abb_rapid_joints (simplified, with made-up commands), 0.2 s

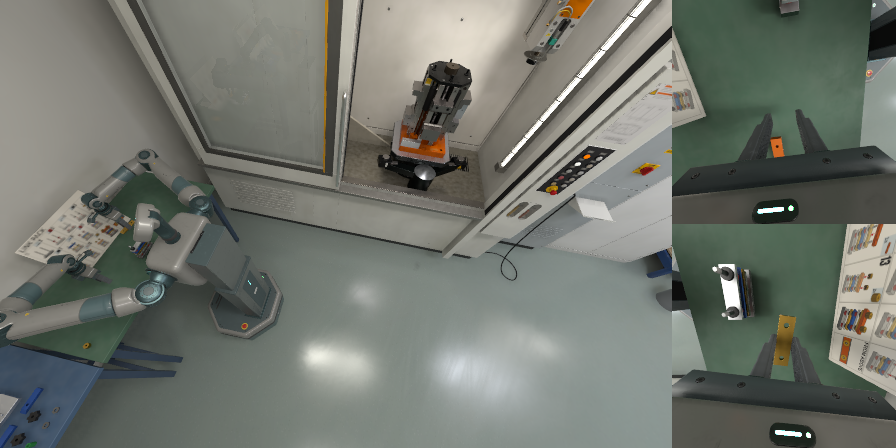R joints 104 31 -102 103 -80 83 -10, 597 -132 128, 0 0 -100, 98 -17 0, 27. L joints 114 37 -122 115 -79 67 -20, 543 187 85, 0 -1 -100, -100 1 0, 44. Torso joints 685. Base. Camera -731 395 1460, 5 -52 -85, -98 -18 5
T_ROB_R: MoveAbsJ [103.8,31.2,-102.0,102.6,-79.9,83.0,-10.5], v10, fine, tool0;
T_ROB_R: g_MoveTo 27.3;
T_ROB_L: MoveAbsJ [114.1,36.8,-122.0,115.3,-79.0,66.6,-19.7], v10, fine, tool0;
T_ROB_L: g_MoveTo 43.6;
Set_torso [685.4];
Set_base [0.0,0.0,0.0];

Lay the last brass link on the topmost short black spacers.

T_ROB_R: MoveAbsJ [105.2,25.3,-99.9,103.3,-77.8,83.9,-10.4], v300, fine, tool0;
T_ROB_R: g_MoveTo 14.8;
T_ROB_L: MoveAbsJ [113.3,43.6,-125.2,112.3,-81.1,66.8,-29.0], v300, fine, tool0;
